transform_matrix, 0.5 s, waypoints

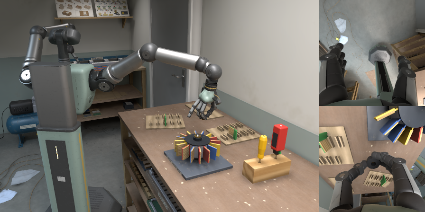R -126 -811 169, 10 13 -99, -54 84 5, 25, tips 0 -19 144, 23 8 144, 0 24 147, -23 78 145. L 605 235 277, 1 0 -100, 0 -100 0, 126, tips 0 76 145, 23 -74 147, 0 -74 147, -23 -74 147. Base. Camera -1366 -728 678, 93 11 -35, 12 -99 -1
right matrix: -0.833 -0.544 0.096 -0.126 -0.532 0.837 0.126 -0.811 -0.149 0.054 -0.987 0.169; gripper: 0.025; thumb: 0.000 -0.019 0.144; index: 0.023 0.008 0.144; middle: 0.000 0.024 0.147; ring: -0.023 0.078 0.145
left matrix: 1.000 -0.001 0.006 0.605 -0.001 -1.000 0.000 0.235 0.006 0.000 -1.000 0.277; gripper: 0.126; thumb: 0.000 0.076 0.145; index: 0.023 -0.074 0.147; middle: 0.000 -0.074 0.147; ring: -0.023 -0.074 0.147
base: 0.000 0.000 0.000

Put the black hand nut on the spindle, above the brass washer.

right matrix: -0.555 -0.831 0.032 -0.258 -0.818 0.552 0.162 -0.779 -0.152 0.064 -0.986 0.182; gripper: 0.010; thumb: 0.000 -0.004 0.138; index: 0.023 0.009 0.144; middle: 0.000 -0.004 0.136; ring: -0.023 0.079 0.145
left matrix: 1.000 0.000 -0.002 0.606 0.000 -1.000 0.000 0.235 -0.002 0.000 -1.000 0.277
base: 0.000 0.000 0.001
